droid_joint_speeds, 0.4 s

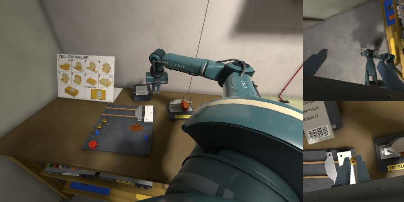R joints 79 79 -77 93 -102 86 57, 455 -510 133, 15 -15 -98, -69 -72 0, 14. L joints -14 126 26 88 125 -98 14, 402 421 359, 0 0 -100, 0 -100 0, 110. Torso joints 377. Base. Head -48 37. Camera 88 -65 499, 53 -59 -60, -74 -67 0

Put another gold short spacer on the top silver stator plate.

[-0.08, 0.56, 0.03, 0.19, 0.15, -0.12, -0.31, 0.93, 0.00, 0.00, 0.00, 0.00, 0.00, 0.00, 0.00, 0.00, 0.000, 0.000, 0.000, 0.000, 0.00, 0.00]
